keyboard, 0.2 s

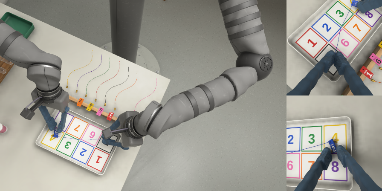R -216 844 167, -3 89 -45, -96 10 28, 12. L -42 824 125, -53 85 -7, -14 0 99, 0. Camera 1669, 9 94 32, 100 -9 0

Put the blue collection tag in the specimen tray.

R> r1 w1
